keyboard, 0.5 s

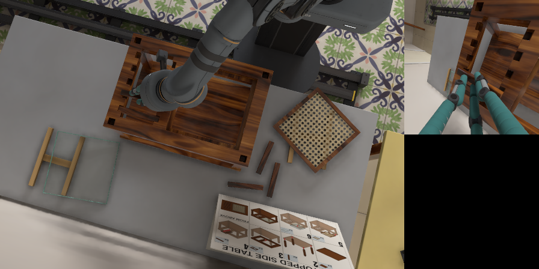R -181 1056 275, -49 85 16, 66 25 71, 21. Base. Camera 1350, 0 99 15, 100 0 0

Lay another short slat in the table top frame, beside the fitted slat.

> d2 f16 s2 k1 x21
